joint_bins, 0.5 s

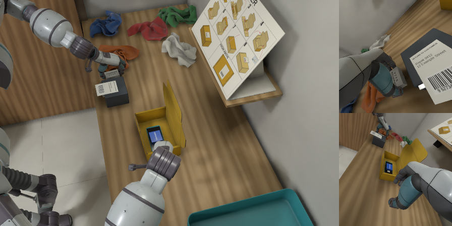R joints 68 55 -36 115 86 -76 -25, 633 -207 154, 0 0 -100, 35 94 0, 56, tips 22 20 153, 30 96 155, 6 97 154. L joints 31 87 -30 132 30 -62 64, 537 445 43, -2 19 -98, -100 -10 0, 65, tips 22 -13 153, 30 -98 155, 5 -99 155. Torso joints 440. Base. Camera 501 -813 1239, 16 61 -78, 96 -26 0

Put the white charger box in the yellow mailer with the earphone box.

128 127 128 128 128 128 128 121 128 128 128 128 128 128 128 128 128 145 133 148 139 169 125 87 107 128 128 128 128 128 128 128 128 128 128 128 128 128
